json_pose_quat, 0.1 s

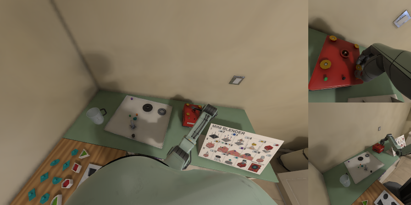R 334 -629 144, 0 0 -100, 40 -92 1, 20, tips 19 39 147, 31 79 149, 8 77 149, -14 50 73. Base. Head -29 49. Camera 98 -37 893, 57 -31 -76, -48 -88 0
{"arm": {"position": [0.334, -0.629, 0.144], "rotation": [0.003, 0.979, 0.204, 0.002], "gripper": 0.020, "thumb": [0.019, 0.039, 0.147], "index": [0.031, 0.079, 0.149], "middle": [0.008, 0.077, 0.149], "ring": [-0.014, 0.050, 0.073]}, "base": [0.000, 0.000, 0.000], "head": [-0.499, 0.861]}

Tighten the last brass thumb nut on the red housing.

{"arm": {"position": [0.335, -0.628, 0.144], "gripper": 0.002, "thumb": [0.022, 0.056, 0.142], "index": [0.030, 0.070, 0.147], "middle": [0.007, 0.069, 0.145], "ring": [-0.014, 0.051, 0.070]}}
